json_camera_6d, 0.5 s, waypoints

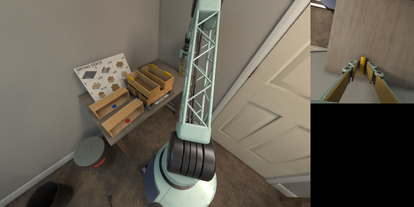R 309 -356 1166, 0 65 76, -74 -51 44, 36. Base. Camera 690, 0 -65 -76
{"arm": {"position": [0.309, -0.356, 1.166], "rotation": [-0.669, 0.563, -0.485, -0.744, -0.505, 0.438], "gripper": 0.036}, "base": [0.000, 0.000, 0.000]}

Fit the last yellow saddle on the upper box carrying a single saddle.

{"arm": {"position": [0.309, -0.353, 1.170], "rotation": [-0.669, 0.566, -0.482, -0.743, -0.507, 0.436], "gripper": 0.012}, "base": [0.000, 0.000, 0.000]}
